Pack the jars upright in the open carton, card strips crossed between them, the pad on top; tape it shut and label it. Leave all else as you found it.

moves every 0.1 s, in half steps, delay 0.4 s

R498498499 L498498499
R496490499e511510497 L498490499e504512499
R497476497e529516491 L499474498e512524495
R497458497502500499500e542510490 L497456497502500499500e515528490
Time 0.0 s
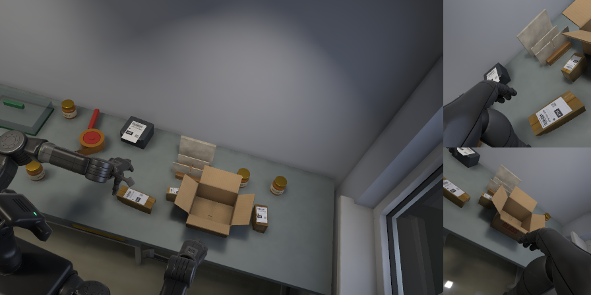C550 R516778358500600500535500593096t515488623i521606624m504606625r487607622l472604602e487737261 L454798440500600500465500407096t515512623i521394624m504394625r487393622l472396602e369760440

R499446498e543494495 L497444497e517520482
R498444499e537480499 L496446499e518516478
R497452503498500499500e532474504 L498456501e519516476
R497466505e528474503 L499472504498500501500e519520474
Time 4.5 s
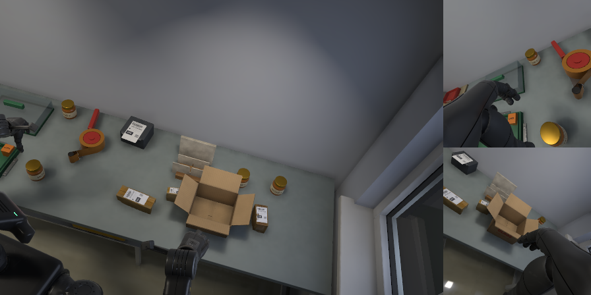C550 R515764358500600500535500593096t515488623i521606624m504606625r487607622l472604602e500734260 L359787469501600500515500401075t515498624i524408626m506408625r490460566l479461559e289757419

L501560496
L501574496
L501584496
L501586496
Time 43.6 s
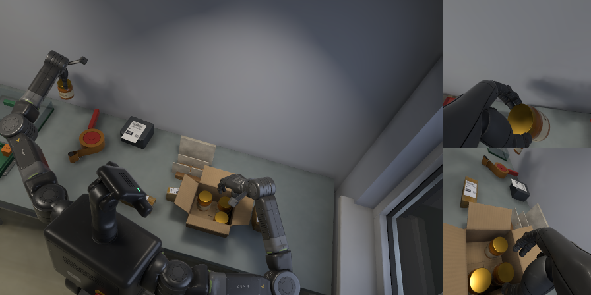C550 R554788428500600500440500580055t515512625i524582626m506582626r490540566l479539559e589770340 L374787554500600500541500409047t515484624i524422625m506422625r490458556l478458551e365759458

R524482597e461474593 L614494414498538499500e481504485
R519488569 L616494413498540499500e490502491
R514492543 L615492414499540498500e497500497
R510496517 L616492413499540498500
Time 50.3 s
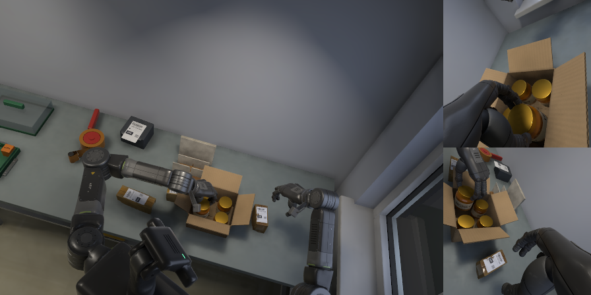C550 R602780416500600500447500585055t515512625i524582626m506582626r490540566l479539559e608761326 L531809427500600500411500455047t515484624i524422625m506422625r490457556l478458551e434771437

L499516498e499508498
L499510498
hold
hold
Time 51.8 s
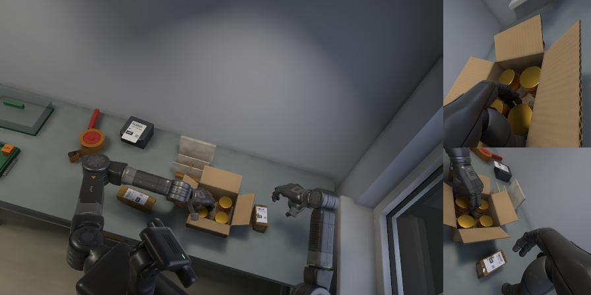C550 R602780415500600500447500585055t515512625i524582626m506582626r490540566l479539559e608761326 L531822427500600500411500455052t516487625i524419626m506419626r490457556l478458551e433778436

Lt499499500i500502500r500501503l500501503
Lr500500502l500500502
Lr500500502
Lr500500502l501500502
L501496498r500500502l501500502
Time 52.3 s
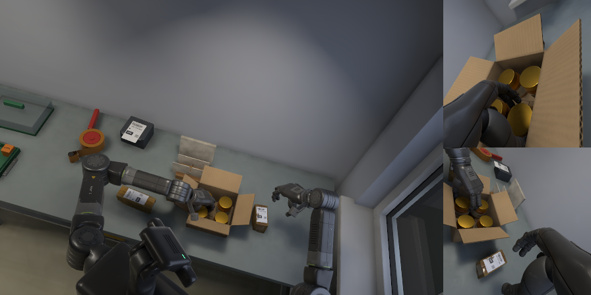C550 R602780416500600500447500585055t515512625i524582626m506582626r490540566l479539559e608761326 L531823427500600500411500455058t515489625i524416626m506417626r490459561l478460555e432778436

L501484498r500500502
L501466498l500500502
L498438499r500501501
L498416499r500501501
L498396499
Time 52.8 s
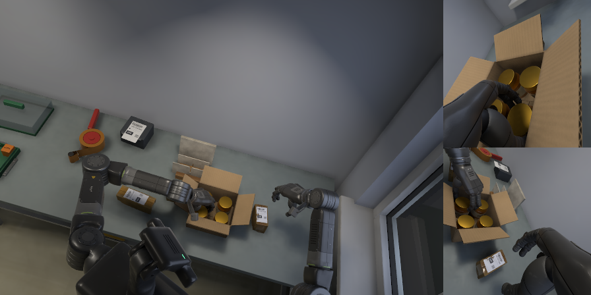C550 R602780415500600500447500585055t515512625i524582626m506582626r490540566l479539559e608761326 L531822427500600500411500455055t515488625i524418626m506418626r490459564l478460558e433778436

L499390498e512444509
L501394498e513444507
L501412498
L499434498
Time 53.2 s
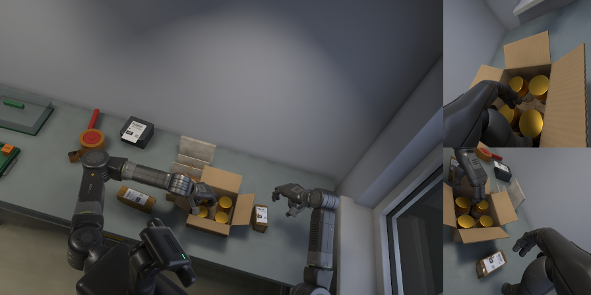C550 R602780416500600500447500585055t515512625i524582626m506582626r490540566l479539559e608761326 L531810427500600500411500455055t515488625i524418626m506418626r490460566l478460560e433773437

L499458498
L498478499
L498492499
hold
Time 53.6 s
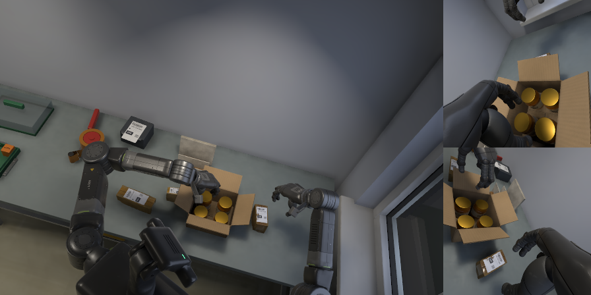C550 R602779415500600500447500585055t515512625i524582626m506582626r490540566l479539559e608761326 L532790427500600500411500455055t515488625i524418626m506418626r490460566l478460560e436763438

hold
hold
Lt500501500i499499500m500501499
Lt500506501i498493501m499511496
Lt500514500i495484500m499530479
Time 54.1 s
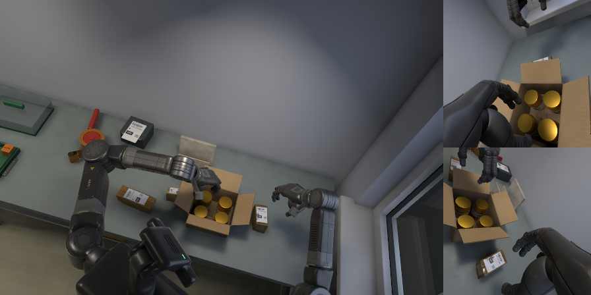C550 R602780415500600500447500585055t515512625i524582626m506582626r490540566l479539559e608761326 L531787427500600500411500455055t515488625i524418626m506418626r490460566l478460560e437761438

Lt500520499i494480498m499536461
Lt501518498i494484497m500525456
Li498491498m500509474
Lt500504499i497497499m501502487
Li499499500m501500495
hold
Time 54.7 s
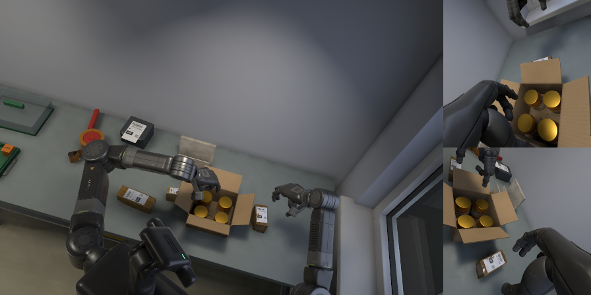C550 R602780415500600500447500585055t515512625i524582626m506582626r490540566l479539559e608761326 L531787427500600500411500455064t515505625i519400625m505452596r490460566l478460560e437761438

R496498501 L496498507500496500500t500491501i500505501
R491496504 L491498525500488500500t500489501i499511501
R490496506 L483500556500474500500t500489501i499512501
L474502590500458500500t500489500i500509500
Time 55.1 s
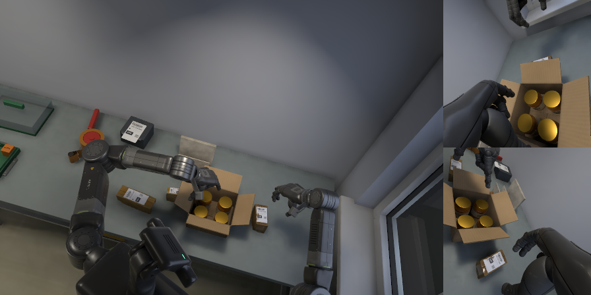C550 R602780415500600500447500585055t515512625i524582626m506582626r490540566l479539559e608761326 L531787427500600500411500455072t515512623i515394624m506456575r490460566l478460560e437761438

L465504617500446500500t500488500i500510500
L461504632502440501500t500488500i500511500
R499498498 L463504635502438501500t500488500i500510500e492494500
L463504635502438501500t500489500i500510500e504492501
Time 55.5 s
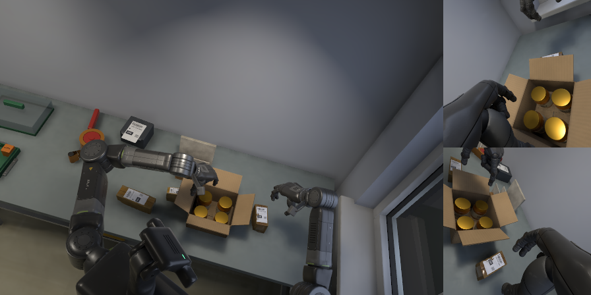C550 R601779416500600500447500585055t515512625i524582626m506582626r490540566l479539559e607761327 L529787434500600500417500445054t515500624i515407626m506456575r490460566l478460560e435761438

L462510629502440499500t500490500i500511500e514496502
L467522611502446499500t500491500i500512500e516506502
L477540579502462501500t500491500i500512500e516514502
L489556541502480501500t500492500i500507500e510524501
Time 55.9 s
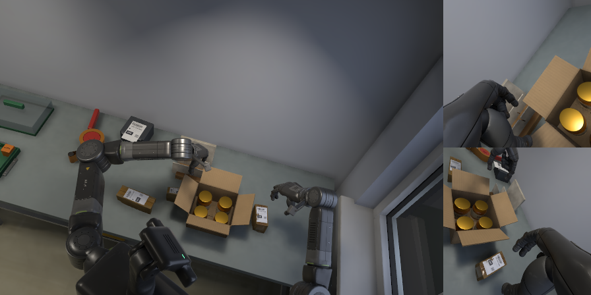C550 R601779417500600500447500585055t515512625i524582626m506582626r490540566l479539559e607761327 L522789461500600499446499416034t515486625i515419626m506456575r490460566l478460560e432761438

L499550510t500497500i500504500e502522499
Li500504499
L499506496t500499500i500501500
hold
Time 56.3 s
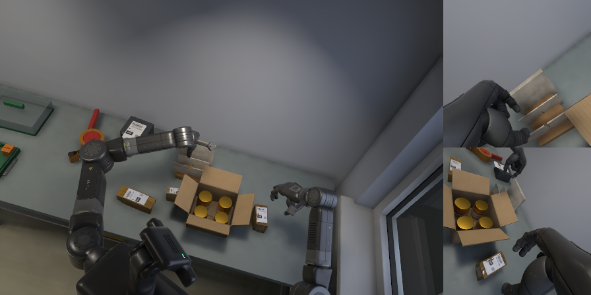C550 R601780417500600500447500585055t515512625i524582626m506582626r490540566l479539559e607761327 L516795481500600499475499403016t515475625i515433626m506456574r490460566l478460560e434761438

Lt500498500i500499500
L501500498
L501510498
L499526498
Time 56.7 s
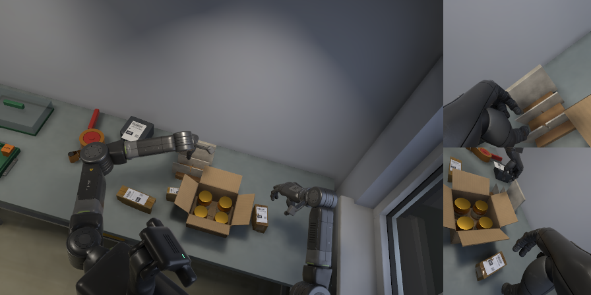C550 R600779416500600500447500585055t515512625i524582626m506582626r490540566l479539559e607761327 L516800481500600500477500403012t515473625i515436626m506456574r490460566l478460560e434764438

L499548498
L499562498
L499562498
L499552498
L499544498
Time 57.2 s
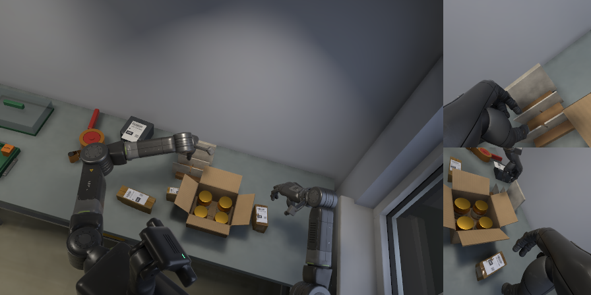C550 R601779417500600500447500585055t515512625i524582626m506582626r490540566l479539559e607761327 L516803481500600500476500403010t515471625i515436625m506456574r490460566l478460560e434765438

L501538498
L501530498
L501522498e502504501
L499512498
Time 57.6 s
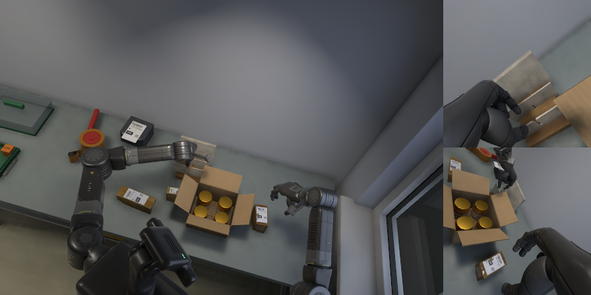C550 R601779417500600500447500585055t515512625i524582626m506582626r490540566l479539559e607761327 L516815481500600500476500403010t515471625i515436625m506456574r490460566l478460560e433771437

hold
hold
hold
hold
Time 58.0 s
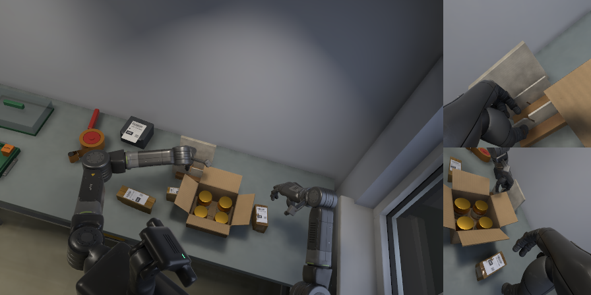C550 R601779417500600500447500585055t515512625i524582626m506582626r490540566l479539559e607761327 L516822481500600500476500403010t515471625i515436625m506456574r490460566l478460560e433773437

Lt500494500i500505500
hold
Lt500494500i501505500
Lt500495500i501505500
Lt500495500i501505500
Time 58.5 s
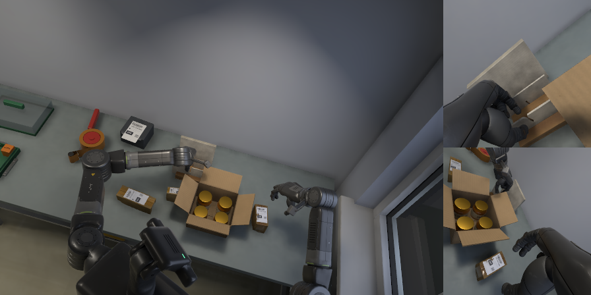C550 R601779417500600500447500585055t515512625i524582626m506582626r490540566l479539559e607761327 L516822481500600500476500403010t515471625i515436625m506456574r490460566l478460560e433773437

Lt500495500i500505500
Lt499494500i500505500
Lt500495500i501505500
Lt500495498i501505498m500500499
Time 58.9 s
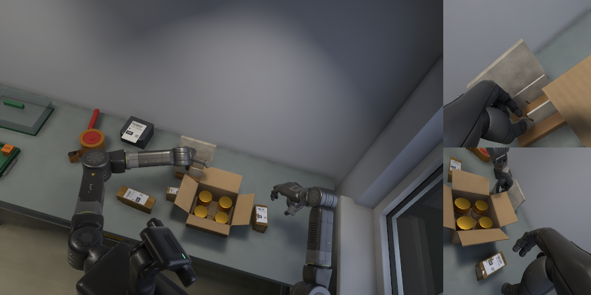C550 R601779417500600500447500585055t515512625i524582626m506582626r490540566l479539559e607761327 L516822481500600500476500403000t515464625i516442626m506456574r490460566l478460560e433773437

Lt501492496i502509496m500500497r500500497l501500498
Lt501491496
Lt501490497i501510497m500500497r500500497l501499497
Lm500500497r500500497
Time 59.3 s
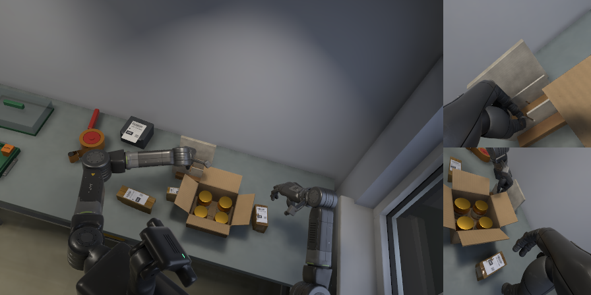C550 R601779417500600500447500585055t515512625i524582626m506582626r490540566l479539559e607761327 L516822481500600500476500403000t515460625i516445626m506456574r490460566l478460560e433773437

L499496498m500500497l501500498
L498482499m500500497r500500497l500500498
L498464501
L496440507m500500497r500499497l500500498
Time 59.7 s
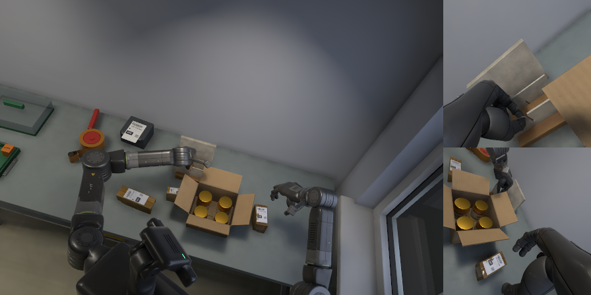C550 R601779417500600500447500585055t515512625i524582626m506582626r490540566l479539559e607761327 L516822481500600500476500403000t515459624i516446626m506456571r490460563l479460557e433773437

L492426514
L489408518m500500497r500499497l500499498
L489398518
L493386511m500500497r500499498l500499498e509448504
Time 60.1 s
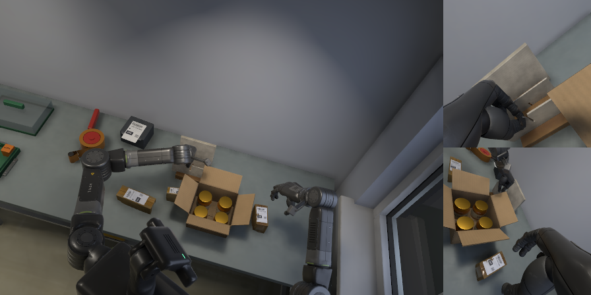C550 R601779417500600500447500585055t515512625i524582626m506582626r490540566l479539559e607761327 L516818482500600500476500403000t515460625i516446626m506456568r490460560l479460555e433772437

L498382499
L507390481500498500500
L518410463m500499499r499498499
L534446432502496501500
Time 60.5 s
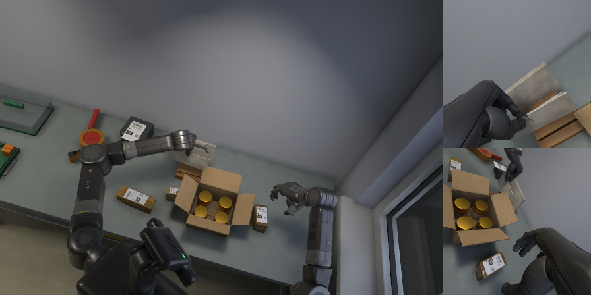C550 R601779417500600500447500585055t515512625i524582626m506582626r490540566l479539559e607761327 L514800485500600500476500403000t515460625i516446626m506456565r490459557l478459552e433766438

L553476402504494501500
L561496384504492501500e554490500
L563502378502490499500e563490498
L564502376502490499500e572482494
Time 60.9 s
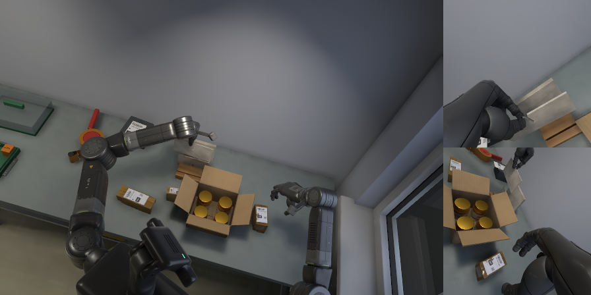C550 R601779417500600500447500585055t515512625i524582626m506582626r490540566l479539559e607761327 L516781481500600500478500403000t515460625i516446626m506455562r490457556l478459551e436757438

L561504377502492499500e575460489
L556500389502494501500e571434481
L548502405502494501500e562430477
L532500432e547440477
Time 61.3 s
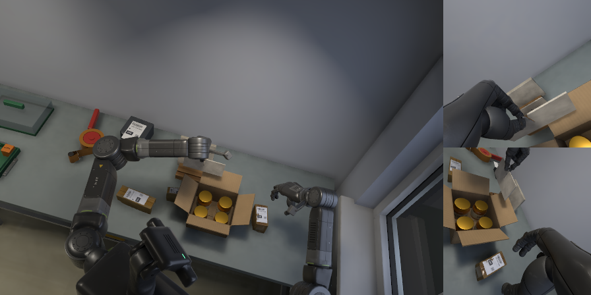C550 R601779417500600500447500585055t515512625i524582626m506582626r490540566l479539559e607761327 L528780459501600503483503401000t515460625i516446626m506455562r490457556l478459551e446754438

L520500456501496498500e531456483
L507500481e513478491
hold
hold
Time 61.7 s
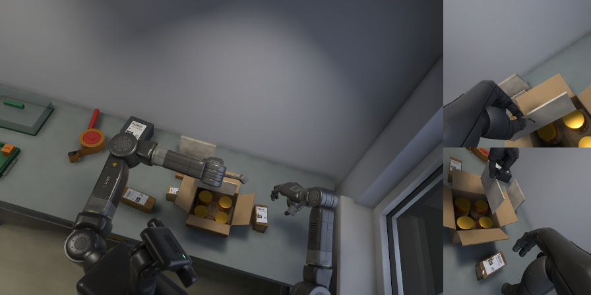C550 R601779416500600500447500585055t515512625i524582626m506582626r490540566l479539559e607761327 L540780438501600505488505401000t515460625i516446626m506455562r490457556l478459551e459744435

hold
hold
L498512499500506500500
L496530499502510499500
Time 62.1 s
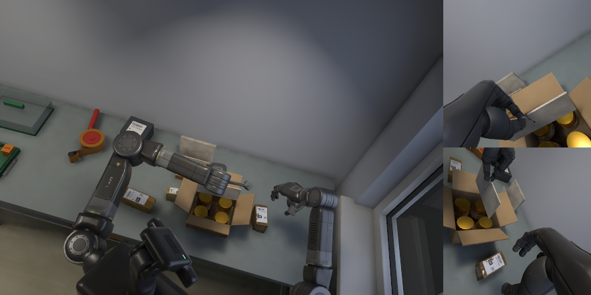C550 R601779416500600500447500585055t515512625i524582626m506582626r490540566l479539559e607761327 L542781434501600505489506401000t515460625i516446626m506455562r490457556l478459551e463738433

L496546499503510497500
L497552497503508497500
L498552499t503490497
L496548499
L499546498
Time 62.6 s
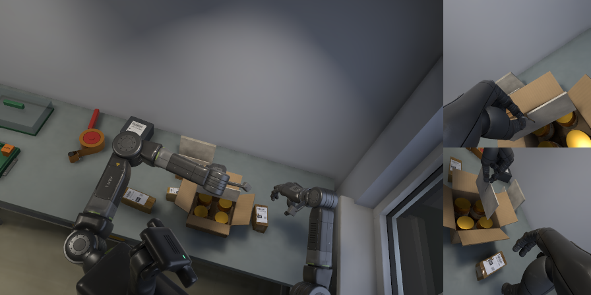C550 R601779416500600500447500585055t515512625i524582626m506582626r490540566l479539559e607761327 L542783434501600506486506401000t515460625i516446626m506455562r490457556l478459551e462739433

L499546498e503520503
L499546498e506518502
L498546499
L498546499
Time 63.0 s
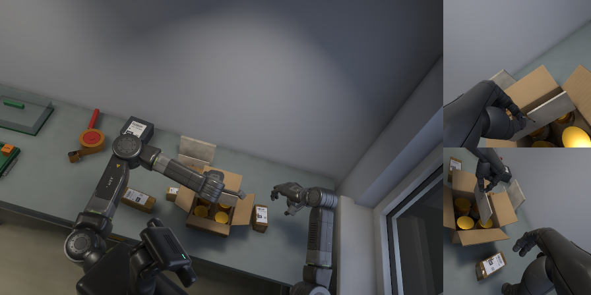C550 R601779416500600500447500585055t515512625i524582626m506582626r490540566l479539559e607761327 L541794434503600507483507402000t516460625i516446626m506455562r490457556l478459551e461745435

L498550499
L498552499
L496554499
L496550499e502524501
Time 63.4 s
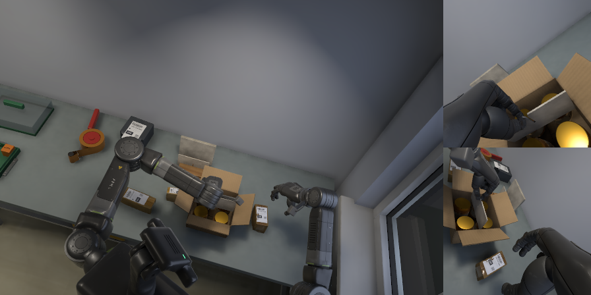C550 R601779416500600500447500585055t515512625i524582626m506582626r490540566l479539559e607761327 L541804434503600507483507402000t516460625i516446626m506455562r490457556l478459551e462749435

L499546498e504520499
L499534498
L498524499
L498510499
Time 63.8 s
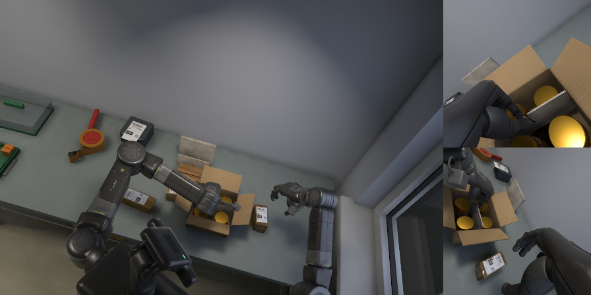C550 R601779416500600500447500585055t515512625i524582626m506582626r490540566l479539559e607761327 L541814434503600507483507402000t516460625i516446626m506455562r490457556l478459551e463756436

L498504499
hold
hold
Lt501495498i501505498
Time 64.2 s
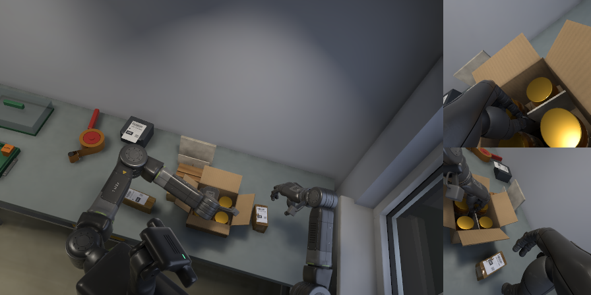C550 R601779416500600500447500585055t515512625i524582626m506582626r490540566l479539559e607761327 L541822434503600507483507402000t516460625i516446626m506455562r490457556l478459551e463759436

Lt500501500i500501500
Li500499500
Lt500502500i500498500
Lt500502500i500498499
Lt500502500i499495500
Lt500506499i498488499m500501504r500502504l500501502
Lt500506499i498487498m500502507l501503503
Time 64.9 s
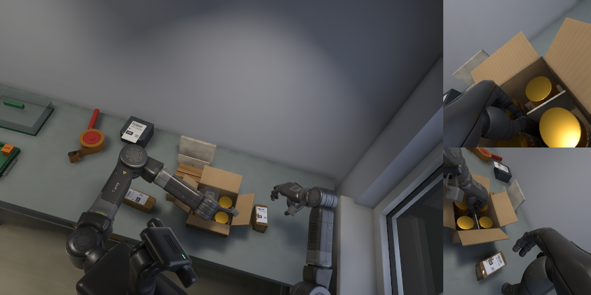C550 R601779416500600500447500585055t515512625i524582626m506582626r490540566l479539559e607761327 L541823434503600507483507402000t515461625i516445627m506455562r490457556l478459551e464760436

Lt500504500i499491499m500501508r500502507l501502505
Lt500501500i500499500r500500504l501501503
Lm500499504r500500503
Lm500500502r500500502l500500502
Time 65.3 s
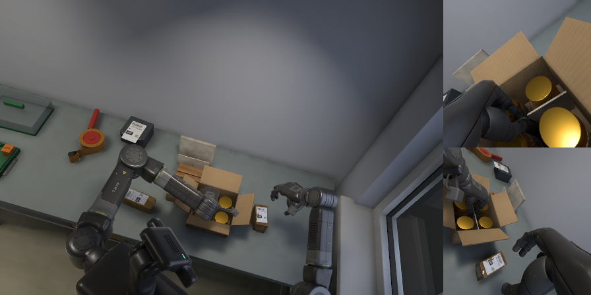C550 R601779416500600500447500585055t515512625i524582626m506582626r490540566l479539559e607761327 L541823434503600507483507402000t515464625i516444627m506455563r490457556l478459552e464760436

Lm500500502r500500502
Li500501500m500500502r500500502
Lr500500502l501500502
L498496499
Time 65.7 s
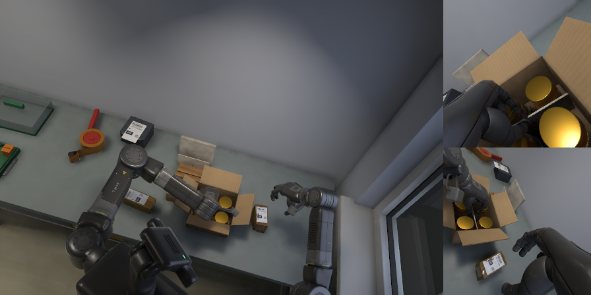C550 R601779416500600500447500585055t515512625i524582626m506582626r490540566l479539559e607761327 L541823434503600507483507402007t515468624i515437626m507456571r490459562l479461556e464760436

L498482499
L498462499r500501501
L499432498
L498408499e492450500
L497392505e488442499
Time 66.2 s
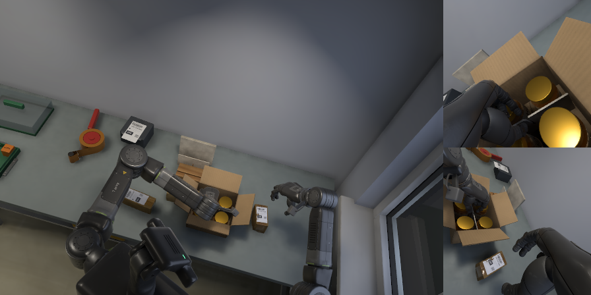C550 R601779416500600500447500585055t515512625i524582626m506582626r490540566l479539559e607761327 L541823434503600507483507402006t515468624i516439626m507456574r490459565l479461559e463760436

L493394513e484446498
L485410533498502501500e467458502
L476434560e458472503
L464460590498502501500e442488508
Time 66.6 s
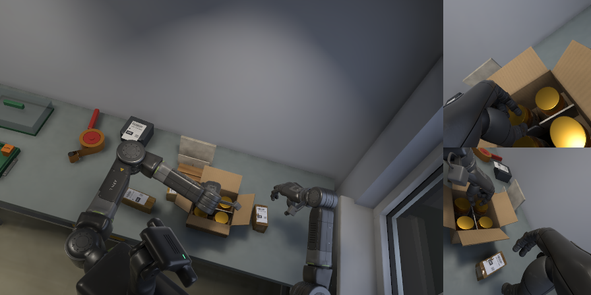C550 R601779416500600500447500585055t515512625i524582626m506582626r490540566l479539559e607761327 L541809434503600507483507402006t515468624i516439626m507456574r490460566l479461559e462754436

L457478611498504501500e438502509
L451490624496504501500e434508507
L452492626496504501500
L452492626
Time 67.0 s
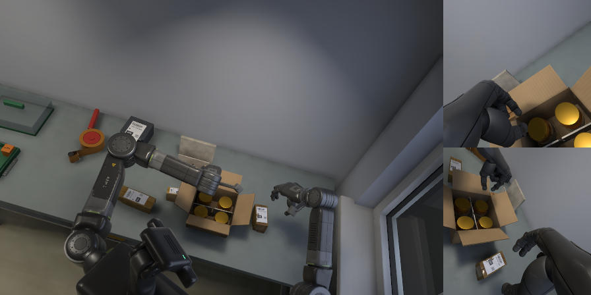C550 R601779416500600500447500585055t515512625i524582626m506582626r490540566l479539559e607761327 L538792443502600506482506402006t515468624i516439626m507456574r490460566l479461559e457745436

L453494624498504501500
L453496622498504501500
L456502613498502501500e492506500
L470524577e499514502
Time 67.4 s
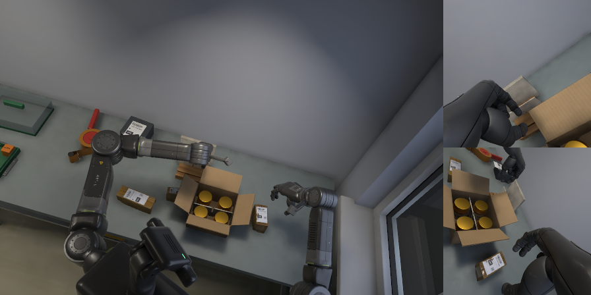C550 R601779417500600500447500585055t515512625i524582626m506582626r490540566l479539559e607761327 L529790467501600502479503402006t515468624i516439626m507456574r490460566l479461559e444745437

L484544537e499518502
L496540507e501520502
L500514500502500501500
hold
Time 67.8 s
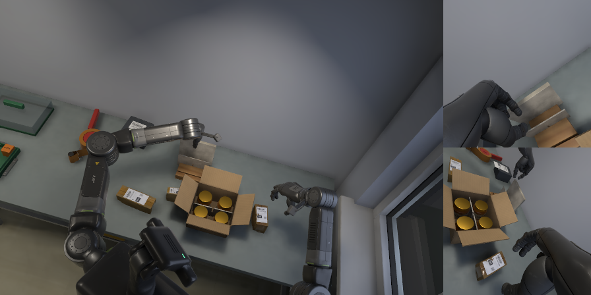C550 R601779417500600500447500585055t515512625i524582626m506582626r490540566l479539559e607761327 L520791491500600500477500403006t515468624i516439626m507456574r490460566l479461559e440748437

hold
hold
hold
hold
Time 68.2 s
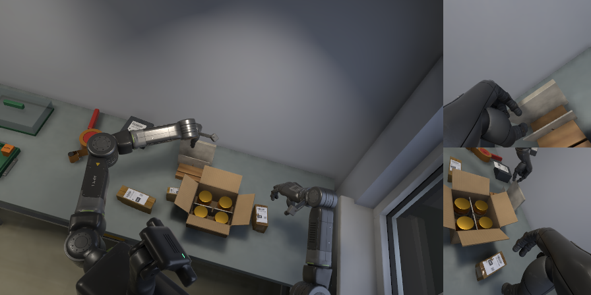C550 R601779417500600500447500585055t515512625i524582626m506582626r490540566l479539559e607761327 L519797494500600500477500403006t515468624i516439626m507456574r490460566l479461559e440751438

hold
L499496496
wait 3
L501514498t500502500i500497500
L501532498t500503500
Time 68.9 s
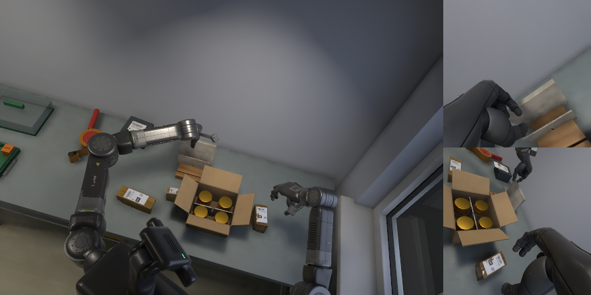C550 R601779417500600500447500585055t515512625i524582626m506582626r490540566l479539559e607761327 L519797493500600500477500403006t515468624i516439626m507456574r490460566l479461559e440751438

L499556498
L498568499
L499572498
L499564498
L499552498
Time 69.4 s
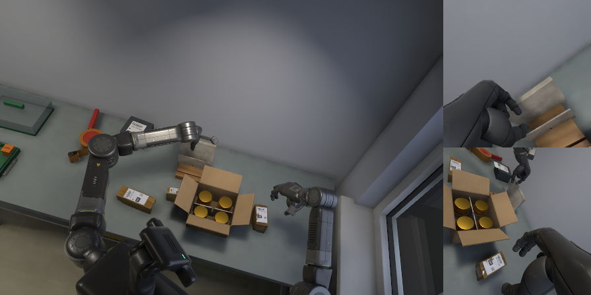C550 R601779417500600500447500585055t515512625i524582626m506582626r490540566l479539559e607761327 L519801493500600500477500403009t515470624i516437626m507456574r490460566l479461559e440752438

L499542498e508514502
L501534498
L501526498
L501514498
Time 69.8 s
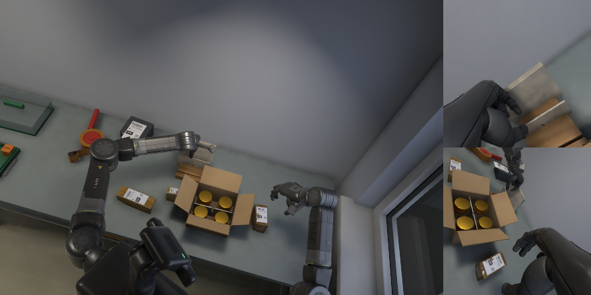C550 R601779417500600500447500585055t515512625i524582626m506582626r490540566l479539559e607761327 L519815493500600500477500403010t515471624i516436626m507456574r490460566l479461559e440759438

L499504498
hold
hold
Lt500494500i500506500
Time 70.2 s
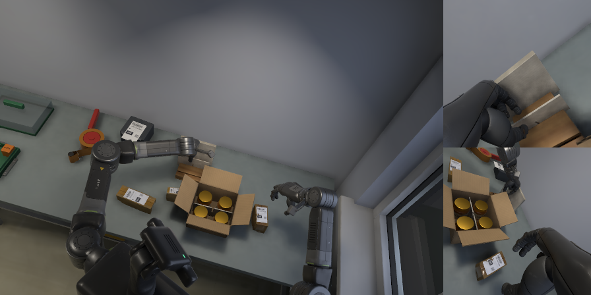C550 R601779417500600500447500585055t515512625i524582626m506582626r490540566l479539559e607761327 L519822493500600500477500403010t515471624i516436626m507456574r490460566l479461559e441761438

hold
Li500506500
Lt500495500i501507500
Lt500496500i501506500
Lt500496500i501507499
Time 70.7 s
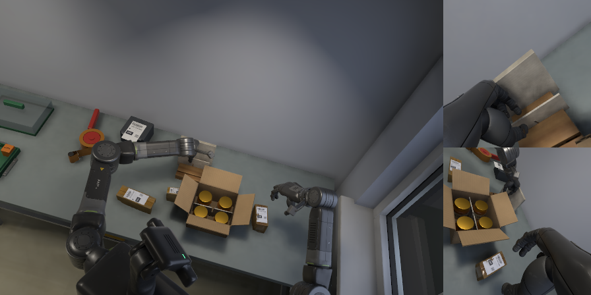C550 R601779417500600500447500585055t515512625i524582626m506582626r490540566l479539559e607761327 L519823493500600500477500403006t515469624i516439626m507456574r490460566l479461559e441762438

Lt500495500
Lt500498499
Lt500494498i501507498m500501499r500500499l500500499
Lt501491496i502510496m500500497r500500497l500500497
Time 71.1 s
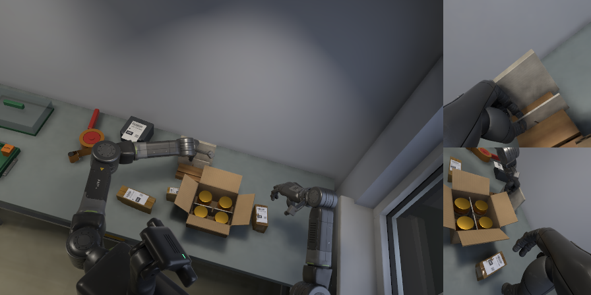C550 R601779417500600500447500585055t515512625i524582626m506582626r490540566l479539559e607761327 L519823493500600500477500403000t515463625i516446626m507456574r490460566l479461559e441762438

Ll501500497
Li502510497m500500497r500500497
Lm500500497r500500497l501499497
Li501510497m500500497
Lm500500497r500500497
